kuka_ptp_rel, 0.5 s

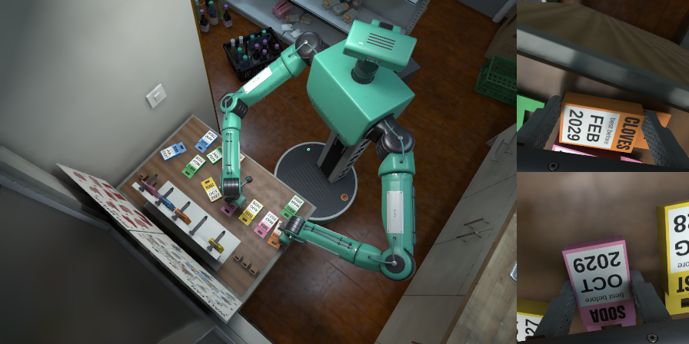R joints 58 10 -74 75 57 -90 42, 611 15 28, 0 0 -100, -32 95 0, 55. L joints 83 55 -115 113 73 -56 2, 496 261 37, 6 -12 -99, 87 48 -1, 84. Torso joints 745. Base. Camera 745 407 1441, -20 -30 -93, -85 53 1

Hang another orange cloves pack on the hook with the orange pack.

R: PTP_REL {A1 1.34, A2 5.54, A3 -0.35, A4 10.51, A5 -4.65, A6 3.94, A7 4.41}
R: GRIP(52.2)
L: PTP_REL {A1 4.72, A2 2.27, A3 -1.27, A4 8.57, A5 -12.41, A6 -2.03, A7 8.98}
L: GRIP(81.2)
SET_torso({t1 -4.6})
